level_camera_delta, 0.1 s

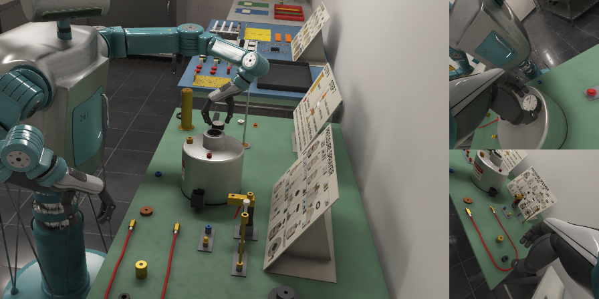R -257 632 813, 0 100 0, 94 0 34, 40, tips 15 19 124, 21 74 125, 4 74 125. L 21 648 1388, 0 100 0, 98 0 21, 44, tips 15 -17 124, 24 -75 126, 7 -76 125. Base. Camera 868, 3 48 88, 100 -6 0

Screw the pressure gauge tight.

R500499501500500500499t500500500i500500500m500500500 L500498501500447500505t500501500i500496500m500497500 B500500500
